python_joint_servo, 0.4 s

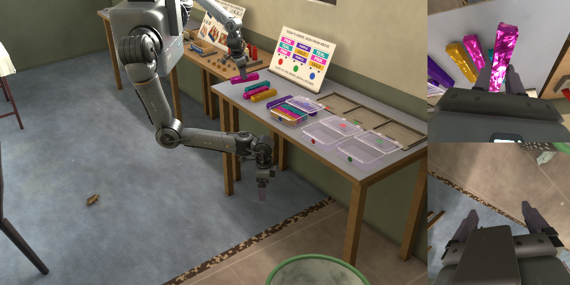R joints 8 -1 -6 80 8 -87 -2, 474 -210 752, 0 0 -100, 0 -100 0, 94. L joints 66 102 -103 120 -47 -25 125, 266 542 908, 17 18 -97, -43 90 9, 31. Torso joints 497. Base. Camera 655 -1558 1857, -23 81 -54, 97 23 -6
right.servo_j([0.134, -0.020, -0.102, 1.388, 0.146, -1.523, -0.042])
right.gripper.move(0.094)
left.servo_j([1.149, 1.784, -1.802, 2.099, -0.815, -0.441, 2.186])
left.gripper.move(0.031)
torso.move(0.497)
base.move(0.000, 0.000, 0.000)

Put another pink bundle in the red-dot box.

right.servo_j([0.134, -0.021, -0.101, 1.388, 0.146, -1.523, -0.042])
left.servo_j([1.165, 1.524, -1.723, 2.099, -0.980, -0.564, 2.252])
left.gripper.move(0.027)
